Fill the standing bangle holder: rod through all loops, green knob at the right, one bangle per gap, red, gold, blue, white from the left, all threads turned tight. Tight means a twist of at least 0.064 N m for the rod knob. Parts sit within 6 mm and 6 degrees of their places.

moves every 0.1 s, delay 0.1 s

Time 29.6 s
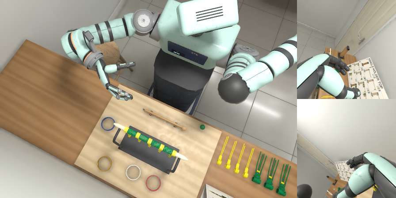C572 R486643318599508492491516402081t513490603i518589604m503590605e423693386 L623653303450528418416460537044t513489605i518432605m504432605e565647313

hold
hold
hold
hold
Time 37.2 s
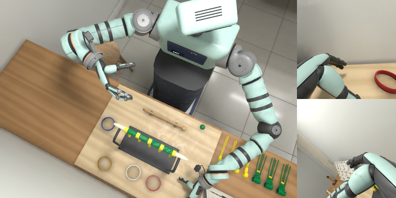C572 R487643317599508492490516402081t513490603i518589604m503590605e423693386 L534755229429570507517507598081t513510603i518411604m503410605e629722294

hold
hold
L500499501501500500500
hold
L500498501
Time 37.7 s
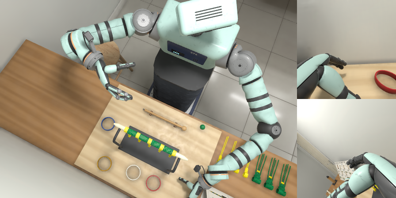C572 R487643317599508492490516402081t513490603i518589604m503590605e423693386 L534756229429570507517506598081t513510603i518411604m503410605e629721294

hold
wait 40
L496498502
L491498502
L484498502
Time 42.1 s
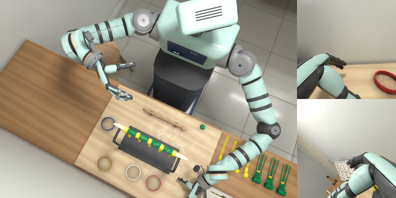C572 R487643317599508492490516402081t513490603i518589604m503590605e423693386 L533755229429570508517506598081t513510603i518411604m503410605e628722294

L477498503499500499500
L472498504499501499500
L471498505500504500500
L472498506500508500500
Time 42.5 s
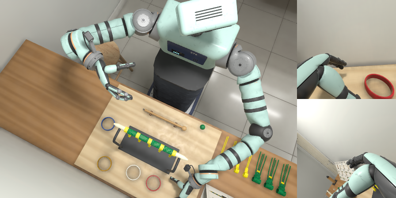C572 R487643317599508492490516402081t513490603i518589604m503590605e423693386 L522755230430571508518507598081t513510603i518411604m503410605e621724292

L475498507500511500500
L479498508500515500500
L481498508500517500500
L483497508499516501500
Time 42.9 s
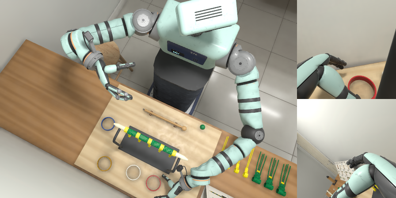C572 R487643317599508492490516402081t513490603i518589604m503590605e423693386 L512756233433571522537506593081t513510603i518411604m503410605e611723289

L485498507499514501500
L490499506500510500500
L494498505500506500500
L497497503
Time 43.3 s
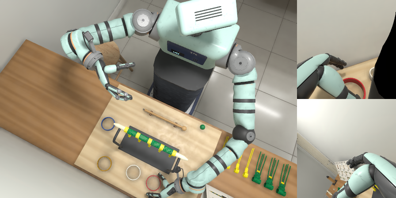C572 R487643317599508492490516402081t513490603i518589604m503590605e423693386 L506756236438570534553507584081t513510603i518411604m503410605e603725289

L500498502500501500500
hold
hold
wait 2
L501498501
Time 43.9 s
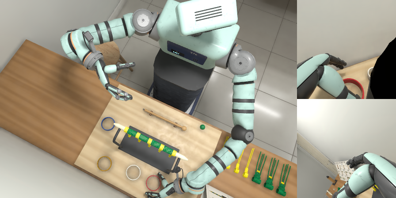C572 R487643317599508492490516402081t513490603i518589604m503590605e423693386 L506755236438570535555507583081t513510603i518411604m503410605e601725289

hold
L501498501
hold
L501498501
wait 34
L501501501
L501504502
L501508502
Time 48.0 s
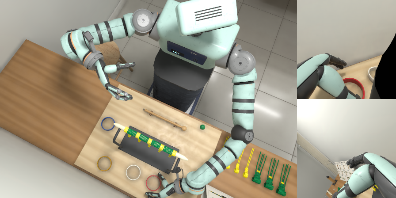C572 R487643317599508492490516402081t513490603i518589604m503590605e423693386 L506756236438570535555507583081t513510603i518411604m503410605e601725289

L501511502
L501512501
L500512501
L500510502
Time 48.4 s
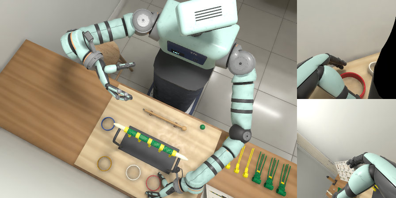C572 R487643317599508492490516402081t513490603i518589604m503590605e423693386 L506762236438570535555507583081t513510603i518411604m503410605e600728290

L501507502
L501504501
L501502501
hold
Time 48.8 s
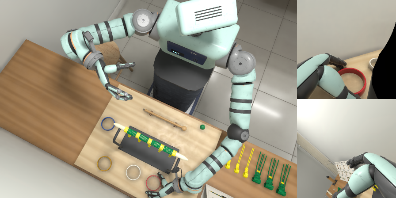C572 R487643317599508492490516402081t513490603i518589604m503590605e423693386 L506765236438570535555507583081t513510603i518411604m504410605e599730291

hold
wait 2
Lt500492502i500503501m499503500
Lt500490502i500508501m499509500
Li500511501m499512500
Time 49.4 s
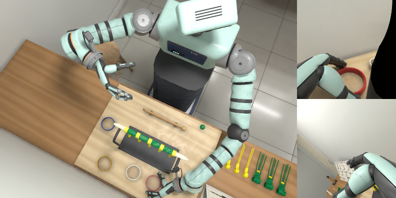C572 R487643317599508492490516402081t513490603i518589604m503590605e423693386 L506765236438570535555507583081t513508604i518413605m504410605e599730291

Lt499493500i500507500m499513500
Lt499495500i500503500m499506501
Lt499501500i500499500m499506501
hold
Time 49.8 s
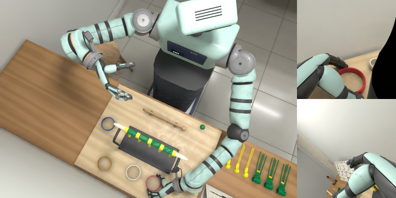C572 R487643317599508492490516402081t513490603i518589604m503590605e423693386 L506765236438570535555507583069t513501604i518421605m505418605e599730291

Lm499505500
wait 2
Lm499505500
hold
Lm499505500
Lt499497500i500502500m499501500
Lt499493501i500504501m499503501
Lt500488501i500507500m499505500
hold
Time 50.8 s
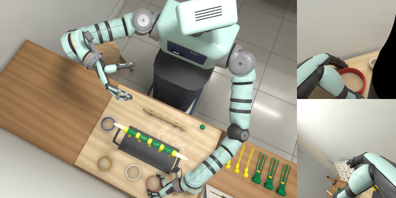C572 R487643317599508492490516402081t513490603i518589604m503590605e423693386 L506765236438570535555507583069t513502605i518421606m505419605e599730291

L501497502m499506500
L501493501i499507500m499506500
L502486501500499500500i499508501
L503481501500497500500t499490500
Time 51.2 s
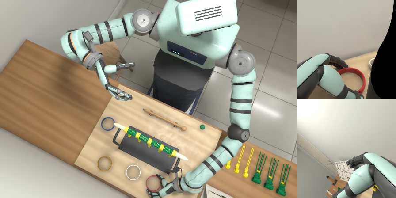C572 R487643317599508492490516402081t513490603i518589604m503590605e423693386 L506765236438570535555507583066t514499605i518422605m504421605e599730291

L507481499500494500500
L512482496500490500500
L518487494500485500500
L522493493500482500500
